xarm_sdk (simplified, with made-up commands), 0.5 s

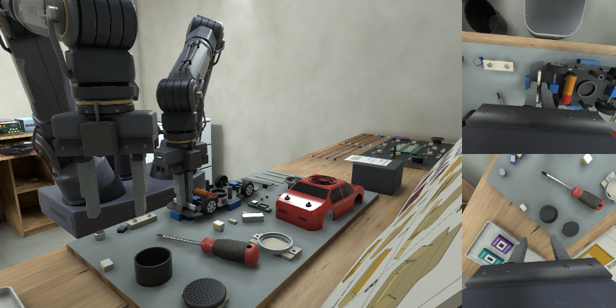R 534 -320 145, 0 1 -100, 69 72 0, 48. L 403 -100 52, 1 1 -100, 1 100 1, 9. Base. Camera 881 -495 298, -64 74 -23, 76 65 -1
right.set_servo_cartesian([534.2, -319.9, 144.6, 179.7, -0.2, 136.3])
right.set_gripper_position(371)
left.set_servo_cartesian([403.5, -99.5, 51.5, 179.2, 0.3, 179.2])
left.set_gripper_position(67)
base.move(0.0, 0.0, 0.0)

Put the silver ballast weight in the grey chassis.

right.set_servo_cartesian([534.1, -310.2, 143.0, 179.8, -0.2, 136.3])
left.set_servo_cartesian([406.7, -87.6, 84.0, 179.5, 0.4, 179.2])
left.set_gripper_position(75)
base.move(0.0, 0.1, 0.0)
